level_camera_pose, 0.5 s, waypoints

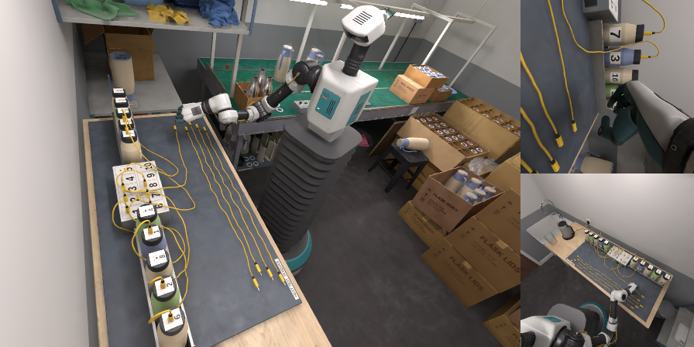R -216 747 1056, -57 68 46, -68 -8 -73, 9, tips 17 30 106, 18 64 108, 7 43 74, -10 40 66, -21 40 59. Base. Camera 870, 15 68 71, 98 -21 0
R446687514443568546432492427009t500500500i500500500m500500500r500500500l500500500 B500500500

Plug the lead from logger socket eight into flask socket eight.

R440699537470576557411500454010t501499500
